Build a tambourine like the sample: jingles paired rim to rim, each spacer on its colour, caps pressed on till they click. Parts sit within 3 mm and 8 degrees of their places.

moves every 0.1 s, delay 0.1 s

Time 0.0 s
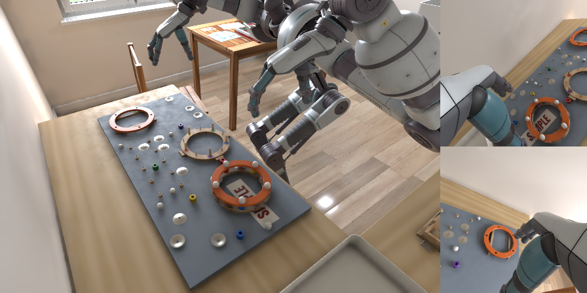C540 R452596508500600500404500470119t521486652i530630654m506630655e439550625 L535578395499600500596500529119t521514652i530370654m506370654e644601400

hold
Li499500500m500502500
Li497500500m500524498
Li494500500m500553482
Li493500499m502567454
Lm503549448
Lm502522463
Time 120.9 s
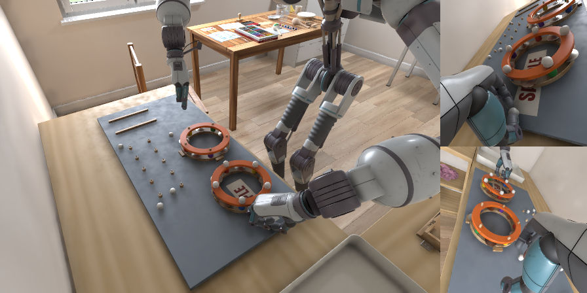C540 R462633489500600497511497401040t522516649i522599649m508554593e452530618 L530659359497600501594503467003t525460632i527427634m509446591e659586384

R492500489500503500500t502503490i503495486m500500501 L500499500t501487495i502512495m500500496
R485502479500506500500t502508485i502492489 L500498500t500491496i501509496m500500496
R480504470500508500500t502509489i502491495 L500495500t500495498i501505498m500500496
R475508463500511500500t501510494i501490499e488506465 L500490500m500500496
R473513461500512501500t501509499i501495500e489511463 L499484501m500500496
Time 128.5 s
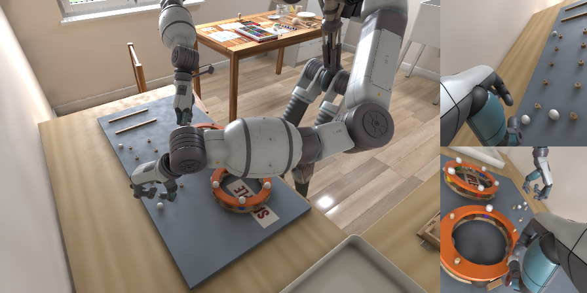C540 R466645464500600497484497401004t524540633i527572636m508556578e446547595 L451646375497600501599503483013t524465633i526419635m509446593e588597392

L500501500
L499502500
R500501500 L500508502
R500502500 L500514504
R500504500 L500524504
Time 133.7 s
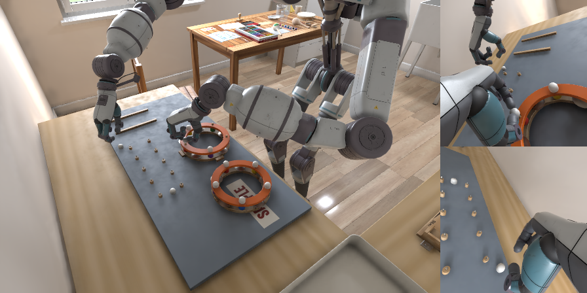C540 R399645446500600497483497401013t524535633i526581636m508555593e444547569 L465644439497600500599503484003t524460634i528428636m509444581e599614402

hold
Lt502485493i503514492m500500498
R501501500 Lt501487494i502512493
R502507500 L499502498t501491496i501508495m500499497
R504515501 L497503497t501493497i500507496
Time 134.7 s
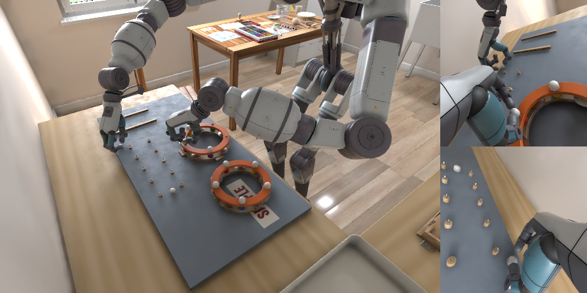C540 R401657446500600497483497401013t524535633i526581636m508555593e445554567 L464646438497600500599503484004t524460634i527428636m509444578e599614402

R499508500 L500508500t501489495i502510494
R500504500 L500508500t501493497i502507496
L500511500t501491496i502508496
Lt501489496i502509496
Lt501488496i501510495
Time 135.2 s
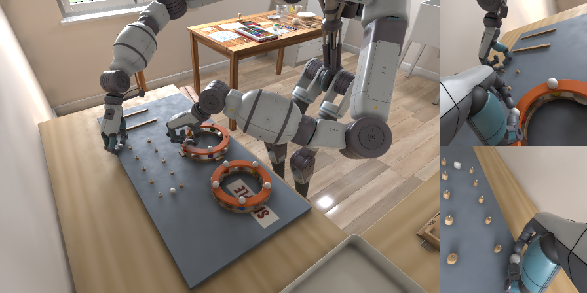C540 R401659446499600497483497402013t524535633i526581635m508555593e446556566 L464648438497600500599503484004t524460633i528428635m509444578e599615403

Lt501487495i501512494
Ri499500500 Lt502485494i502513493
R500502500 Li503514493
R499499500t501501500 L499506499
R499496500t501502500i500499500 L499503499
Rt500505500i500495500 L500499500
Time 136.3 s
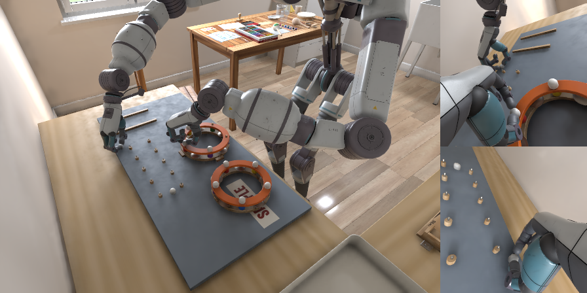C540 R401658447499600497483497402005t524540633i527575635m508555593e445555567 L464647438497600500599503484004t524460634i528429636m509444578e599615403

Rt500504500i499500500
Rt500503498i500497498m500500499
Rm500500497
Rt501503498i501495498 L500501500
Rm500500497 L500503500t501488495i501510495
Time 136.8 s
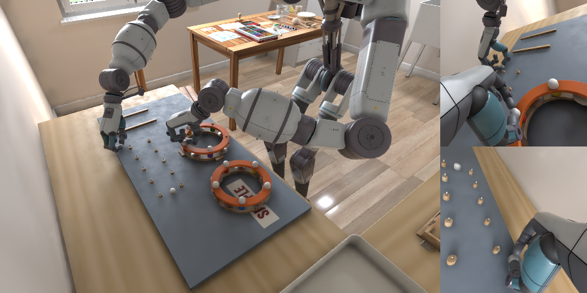C540 R401658447499600497483497401003t524540633i527573635m509555592e445555567 L464647438497600500599503484004t524460634i528429636m509444578e599615403

Rt501505498i501495498m500500497 L500503500500501500500t500496498i500504498
Rt501506498i501494498m500500497 L500501500t500501500i500499500
hold
Rt501507497m500500498 L500499500t500502500
R500499500t501508497i501493497m500500498 L500495500i500499500
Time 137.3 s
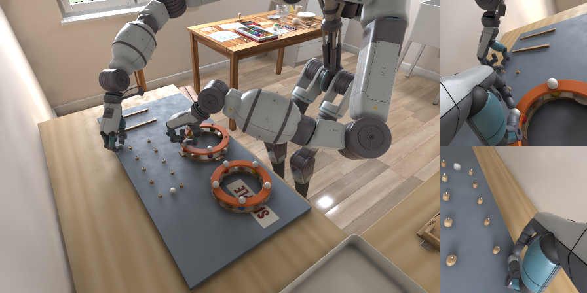C540 R401658446499600497483497402003t524540633i527572635m509555587e445555567 L464648438497600500598503483004t524460634i528428636m509444578e599615403

R500496500 L500489498500501500500t500504500i500497500
R501490500t501509496i501491496m500500498 L499486490500504500500t500505500i499492500m500501504
R504484500t502510496i502491496m500500497 L498487480500507500500t500499500i499497500m500502509
R515476500t501507497i501493497m500500496e495475508 L496493465501511500500t500500499i498496499m500502509
R528471500m500500496e495466512 L494498454501513499500t500501499i498497499m500501509
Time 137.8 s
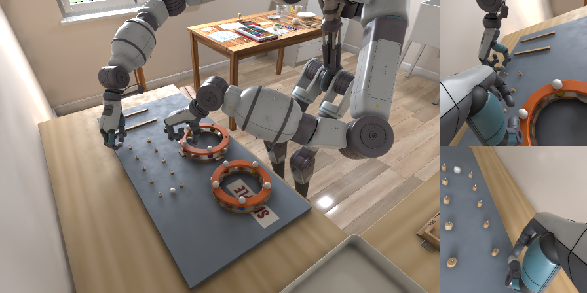C540 R402654447499600497483497402003t524540633i527572636m509555584e445553568 L464643435497600500597503478011t524465634i528422636m509445582e598611400

R542473500t501508497m500501497e496463514 L493500447501515499500t500502499
R551480501t502509496i502491495m500501498e497466511 L493499446500515500500t500501500m500500504
R556489503t502511495i502490494e498473508 L493501446500515500500
R557492501t502512495i502489494e499483508 L493501447500515500500
R558495501t502514494i502487493e500495509 L493502450500514500500
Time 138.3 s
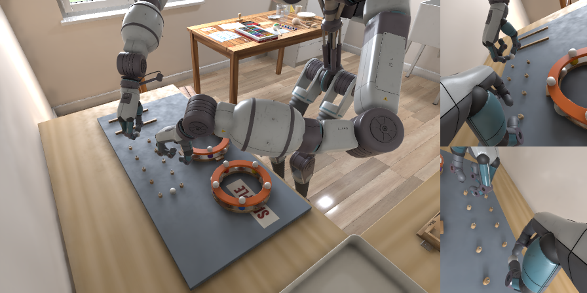C540 R423643447499600497483497402003t524540633i527572636m509556579e443536574 L461642409498600501588502453012t524465633i526419635m509446592e595601392

R558498502e501506510 L494506457500513500500
R558498502t502515493i503486492e501512510 L495508471500510500500
R558500501e501515507 L498509485499506500500
R559502502e501518504 L501509495
R558499501e502517501
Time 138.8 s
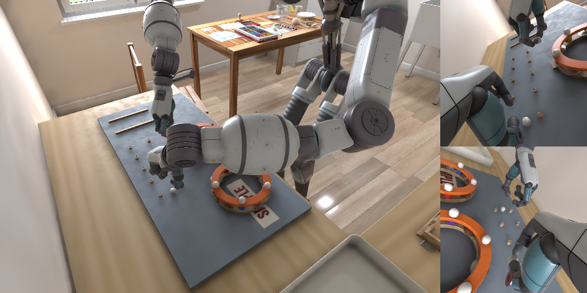C540 R453642449499600498483498402003t524541634i527572636m509556579e443539578 L458645391498600502577503437012t524465633i526419635m509446592e587596391

R558499501e502518498 L500500500500500500500
R558500501e502519494
R558502502e502519491
R557501501e502519488
R555501501e502519485
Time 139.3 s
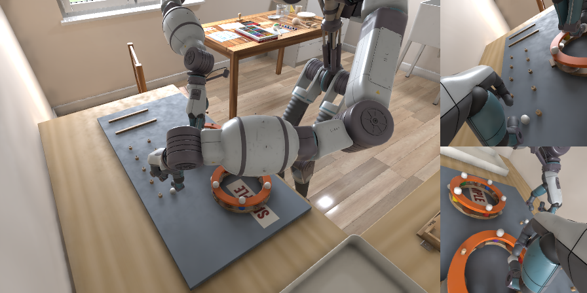C540 R482641450499600498483498402003t524541634i527572636m509556579e444548577 L458646390498600502577503436012t524465633i526419635m509446592e586596391

R549503501e503519484
R533506501e503515488
R517509501e502511493
R506509501500500499500e501507498
Rt502511495i501489494m500500499
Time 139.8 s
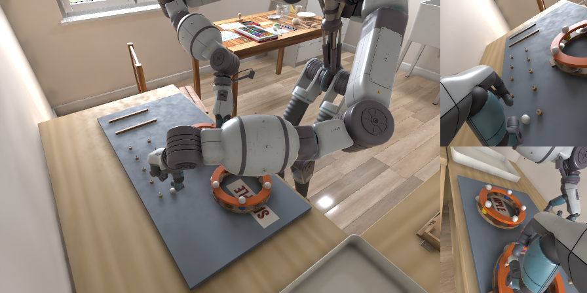C540 R503644450499600498483498402003t524541634i527572636m509556579e446557570 L458646390497600502577503436012t524465633i526419635m509446592e586596391

Rt502507497i501493496
hold
hold
hold
R499501500 L501507501
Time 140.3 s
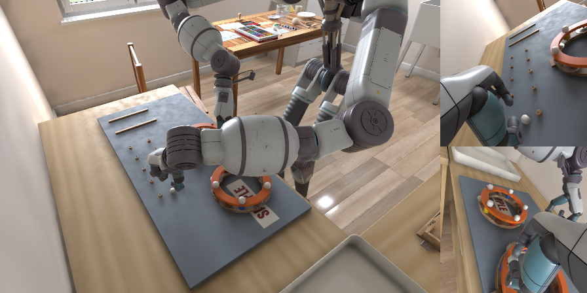C540 R503645450500600498483498401003t524540634i527572636m509556578e446558570 L458646390498600502577503436012t524465633i526419635m509446592e586596391

R498503500 L501515502
R498504500 L502525503
R499504500 L501528502
R500504500 L501525501
R500505500 L500517500
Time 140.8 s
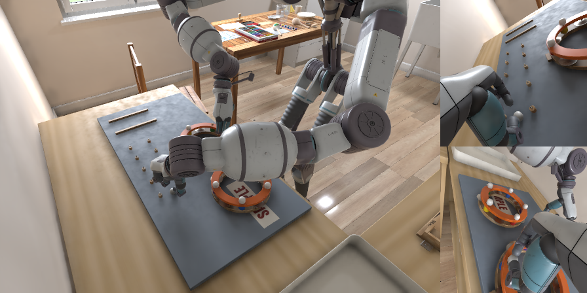C540 R502646450500600498483498401003t524540634i527572636m509556578e446558571 L459655391498600502577503436012t524465633i526419635m509446592e587599393

R500506500i501492496 L500511500
R500507500i501493496 L500507500
R500508500 L500504500
R500510500t501509496i501492496
R500510500t502511496i502491496
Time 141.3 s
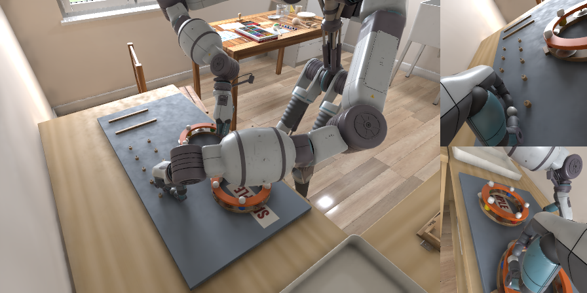C540 R503648450500600497483497402004t524540633i527572635m509556578e446560571 L459660391497600502577503436012t524465633i526419635m509446592e586601395

Rt501512496i502490496
Rt501514495i502489495 Li500500501
Rt502515494i502487494 Lt500500501
R499508500t502516494
R499506500 L500499499
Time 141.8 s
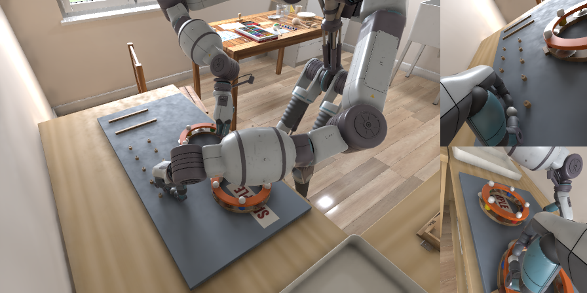C540 R503648450500600497483497402004t524539633i527572635m509556578e447560571 L459660391497600502577503436012t524465633i526419635m509446592e586601395

R499503500 L500496499t500499500i500501500
R499499500 L499496499t500496500i500505500
R499496500e499494499
R499495499 Lt500496500i500505500
Li500505500
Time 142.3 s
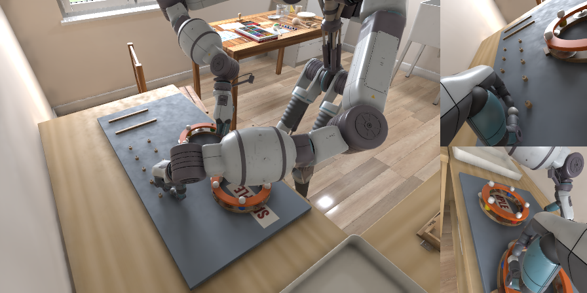C540 R503647450500600498483498401003t524540634i527572636m509556578e446560571 L459659391498600502577503436006t524461633i526423635m509446592e587601394

R500499500 Li500505500
Lt500497500i500502500
Rt502513493i503488493 Lt501499498i501502498
Rt501509496i502491496 Lt501498498i501503498m500500498
Rt501507496i501493496 Lt501497498i501505498m500500497
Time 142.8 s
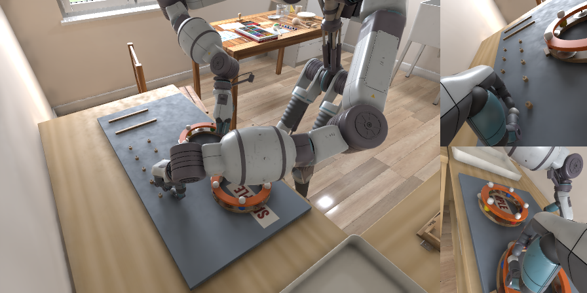C540 R502647450500600498483498402003t524540634i528572636m509556578e446559571 L459658391498600502577503436003t524460633i527427635m509446592e586600394

Rt501509496i501492496 Lt500496499
Lt500495499m500500497
R500502500 Li500505498m500500497
R500504500t501508496i501493496 Lt501494498i501506498
Rt500504498i500497498 Lt501493497m500500498
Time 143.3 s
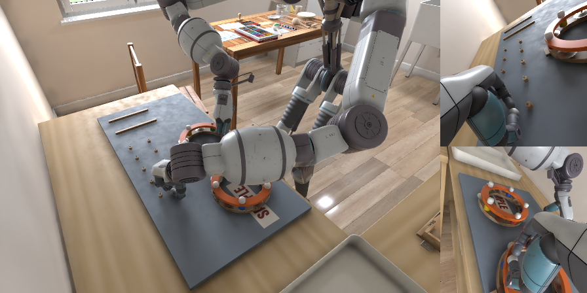C540 R502647450500600498483498402003t524540634i528572636m509556578e446559571 L459658391497600502577503436003t524460633i527427635m509446587e586600394

R500501500500499500500t499500500i499500500
Rt500499500i500501500 Lt501492497i501507497m500499498
R499500500500499500500
R499496500t500498500i500502500 Lt501491496i501508496m500500498
R500490500t500497500i500503500
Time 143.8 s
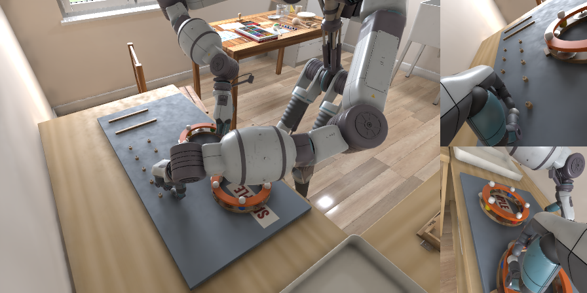C540 R502648450500600497484497401005t524539634i527573636m509556578e446559571 L459658391497600502577503436003t524460634i527428635m509445585e586600394

R495480501t500494500i499507500m500499502 Lt501490496i502509496m500500498
R487473503t500501500i499502500m500499507e495476509
R473472507t500500499i499503500m500498509e495469518 L500499500t501489495i502510495m500499498
R460477511t500499499i499504499m500499509e496469526 L500497500
R451485514t500498499m500500507e498473531 L500492501t502488494i502512494m500500498
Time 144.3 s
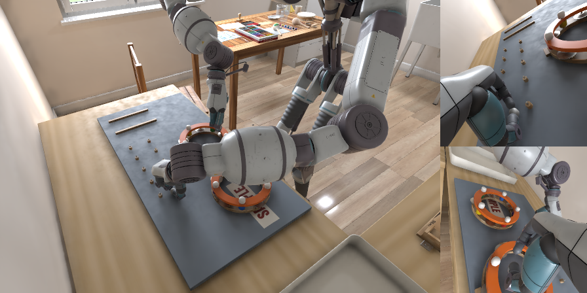C540 R495637452499600497484497401009t524537633i526578636m509554586e445551575 L459658391498600502577503436003t524460634i527427636m509445582e586600394

R448491515m500501505e500477530 L501487502
R447495515e502479528 L503479509500501500500t502487494
R447497515500501500500m500500502e503482524 L508473520500502500500m500499498
R447499514e502483521 L512474533500503500500
R447501515 L516479543500503499500t501486493i502513493
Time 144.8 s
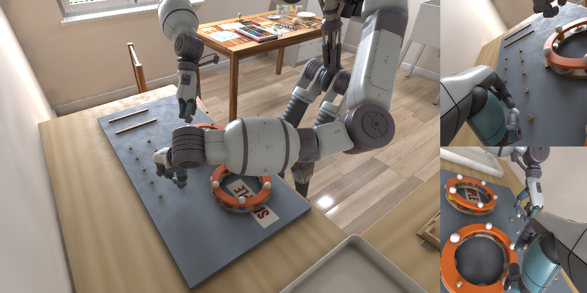C540 R468633459500600497484497401013t524535633i526582635m509554593e445539590 L461648397497600501576503435003t524460634i527428636m509444580e589599392

R447500515 L518486549501503499500i502514493
R446499515 L518488550501503500500t502485493e517504499
R450500514 L520494552501503500500
R453499513 L520496551501504500500
R464500510 L519499552501504499500
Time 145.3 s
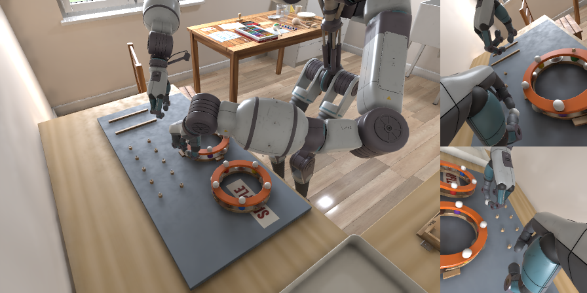C540 R442633466500600497484497401013t524535633i526582635m509554593e446531597 L470642422497600501572502431004t524460634i527428636m509444579e598601391

R475501507 L519499552501503499500
R487501503e500495499 L519499552501503500500
L520500552501503500500
L519499552501503500500
R501501501 L520501552501503500500
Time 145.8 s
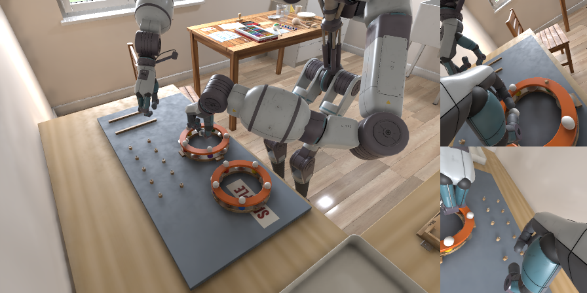C540 R433632469500600497484497401013t524535633i526582635m509554593e446528598 L480641449498600501569503427004t524460634i527428636m509444579e602606394

L518501549501503500500
L516502545500503500500
L512505533
L507508518501502499500
L503508506t502486493i503513492m500500499
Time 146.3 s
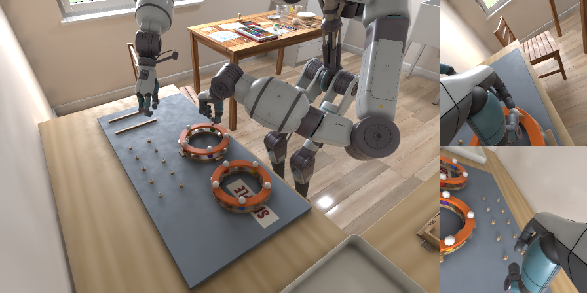C540 R433633469499600497483497401013t524535633i526582635m509554593e446528598 L488643470497600501565503424003t524460634i527428636m509444579e603612400

Lt501490495i502509494
Lt501493497i501507496
hold
hold
L499501499
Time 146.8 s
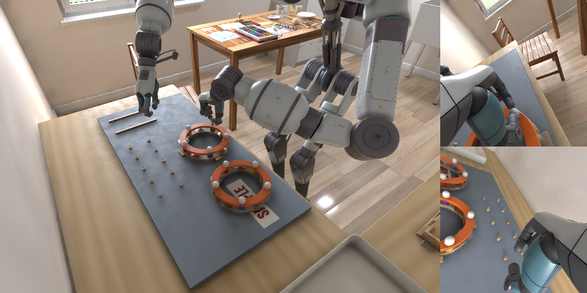C540 R433633469499600497483497401013t524535633i526582635m509554593e446528598 L488645471498600502565503424004t524460634i527428636m509444578e603613400

L498503498
L498504498
L500504499
L500504500
L500504500
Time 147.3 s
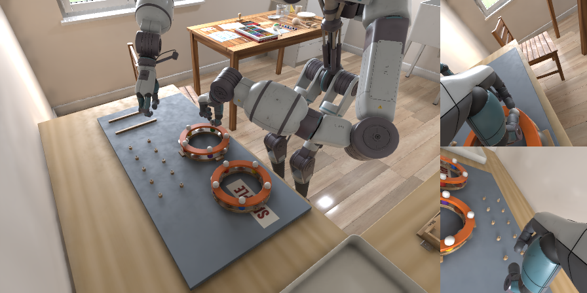C540 R433633469499600497483497401013t524535633i526582635m509554593e446528598 L488646470498600502565503424004t524460634i527428636m509444578e603613401

L500505500
L500507500
L500508500
L500509500t501492496
L500510500t501490496i502508496
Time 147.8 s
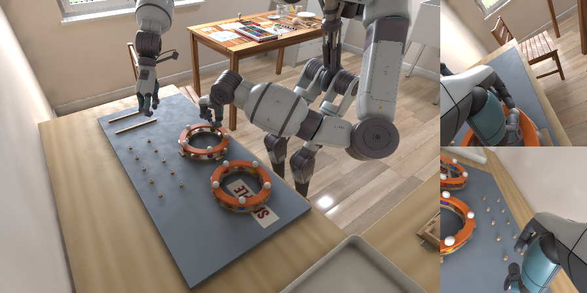C540 R433633469499600497483497401013t524535633i526582635m509554593e446528598 L488648471498600503565503424004t524460633i527428635m509444578e604614401

L500508500499500500500t501488496i502509496
L500506500t501487495i502511496
L500503500t501485494i502512495
L500499500i502513494
L500496500
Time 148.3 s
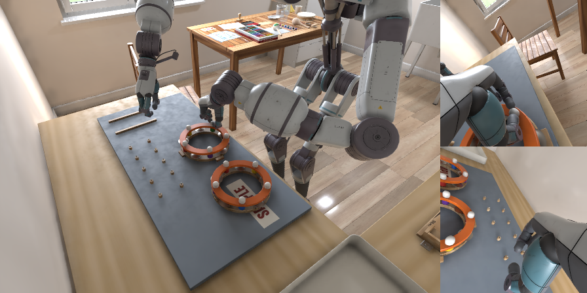C540 R433633469499600497483497401013t524535633i526582635m509554593e446528598 L488648471498600502565503424004t525461633i527428635m509444578e604614401

L500495500t502485493
L500495500
Lt502487494i502511495
L500499500t501491496i501507497
Lt501492496i501506497
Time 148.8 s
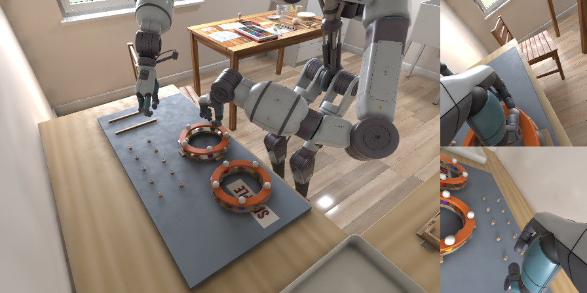C540 R433633469499600497483497401013t524535633i526582635m509554593e446528598 L488647471498600502565503424004t524460634i527428636m509444578e603614401

L500501500
L500502500
L500503500t501496498i501503498
L500502500500499500500t500499500i500501500
Lt500501500i500499500
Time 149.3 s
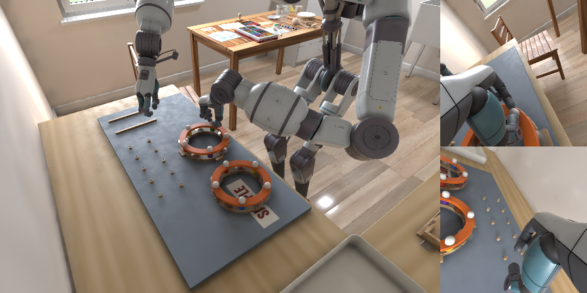C540 R433633469499600497483497401013t524535633i526582635m509554593e446528598 L488648471498600502565503424004t524460634i527428636m509444578e604614401

L500500500500499500500
L500497499t500502500i500498500
L500491500t500502500
L501481498500499500500t500505500i499495500m500500501
L503468494500498500500i499493500m500501506
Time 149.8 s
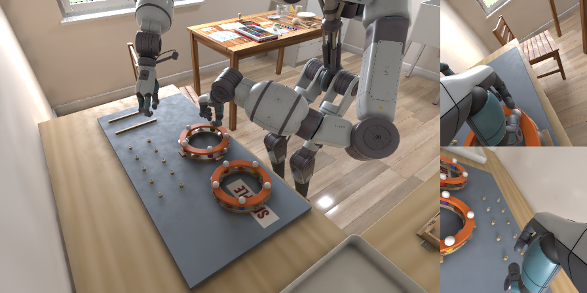C540 R433633469499600497483497401013t524535633i526582635m509554593e446528598 L488646471498600502566503425007t524462634i527426636m509444578e604614401

L507460485500496500500t500500499i499497500m500501507
L512460475500495500500t500501500i500496500m500500507
L518466465500495499500t500504500i499495500m499500507
L521473457500495499500t500509501i499491499m499500507
L522480454501495499500t500508500i499492499m500501506
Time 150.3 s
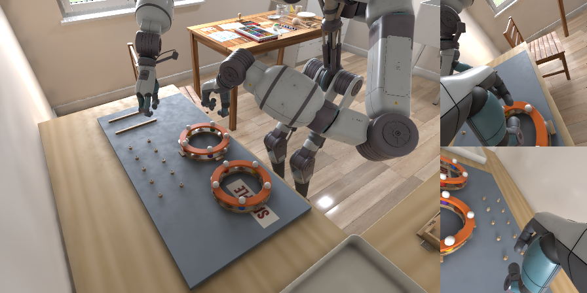C540 R433633469500600497483497401013t524535633i526582635m509554593e446528598 L494627459497600501571503430016t524467634i526417636m509445588e608606393

L523485452501495500500
L524488451500495500500
L525491450500495499500
L525494451500495499500
L524496451500495499500
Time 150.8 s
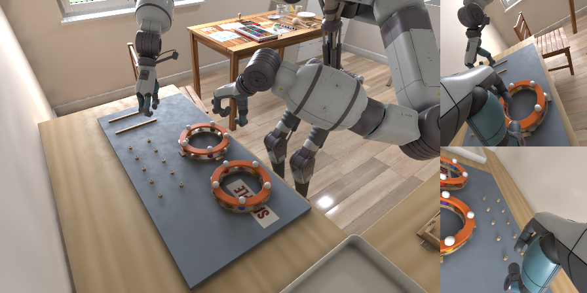C540 R433633469499600497483497401013t524535633i526582635m509554593e446528598 L506620434497600502577503436025t524474633i525411635m509446593e628595384

L522497453500496500500
L520499459500496500500e531478492
L516499467500497500500e525481494
R500500500 L513500473500497499500
L509499480
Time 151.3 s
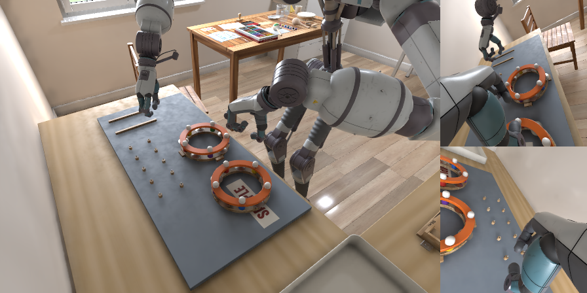C540 R433633469499600497483497401013t524535633i526582635m509554593e446529598 L516619413497600502581504442025t524474633i525411635m509446593e646584380

L505501490
hold
L500500500
L500500500499499500500
hold
L500500500500500500500
